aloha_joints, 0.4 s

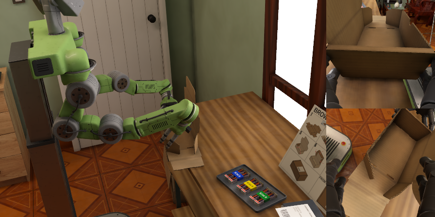R joints 14 -31 97 40 102 -146 27, 453 -122 904, -2 66 -75, 85 41 34, 126, tips 19 -76 146, 18 75 146, -18 75 146, -18 -75 146. L joints 20 13 55 4 113 -137 25, 513 132 818, -11 -93 -35, -99 11 0, 126, tips 18 80 141, 18 -84 139, -18 -82 141, -18 80 142. Torso joints 639. Base. Camera 39 -1624 1842, 21 86 -46, 96 -28 -8
[0.353, 0.231, 0.960, 0.072, 1.973, -2.387, 0.431, 1.00, 0.018, 0.080, 0.141, 0.018, -0.084, 0.139, -0.018, -0.082, 0.141, -0.018, 0.080, 0.142, 0.240, -0.534, 1.685, 0.694, 1.781, -2.544, 0.464, 1.00, 0.019, -0.076, 0.146, 0.018, 0.075, 0.146, -0.018, 0.075, 0.146, -0.018, -0.075, 0.146, 0.639, 0.000, 0.000, 0.000]

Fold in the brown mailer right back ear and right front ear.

[0.353, 0.232, 0.957, 0.073, 1.973, -2.386, 0.429, 1.00, 0.018, 0.073, 0.144, 0.018, -0.076, 0.143, -0.018, -0.049, 0.150, -0.018, 0.048, 0.150, 0.407, -0.479, 1.654, 0.517, 1.895, -2.552, 0.556, 1.00, 0.019, -0.075, 0.146, 0.018, 0.075, 0.146, -0.018, 0.075, 0.146, -0.018, -0.075, 0.146, 0.639, 0.000, 0.000, 0.000]
